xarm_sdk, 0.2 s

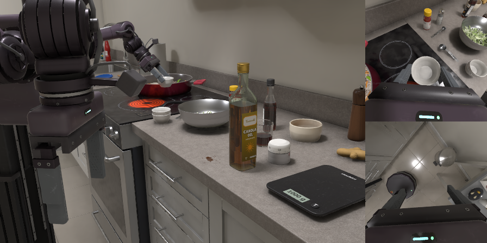R 363 -493 207, 0 0 -100, 0 -100 0, 110. L 215 693 140, 68 -6 -73, -8 -100 0, 73. Base. Camera 578 -894 426, -17 94 -29, 99 17 -4
right.set_servo_cartesian([363.2, -493.3, 207.0, -180.0, 0.2, -0.1])
right.set_gripper_position(850)
left.set_servo_cartesian([215.5, 693.3, 140.0, 179.9, -42.9, -4.8])
left.set_gripper_position(567)
base.move(0.0, 0.0, 0.0)

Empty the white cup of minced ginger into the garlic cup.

right.set_servo_cartesian([363.5, -493.4, 208.0, -180.0, 0.2, -0.1])
left.set_servo_cartesian([226.9, 628.7, 141.1, 179.8, -43.3, -16.2])
left.set_gripper_position(492)
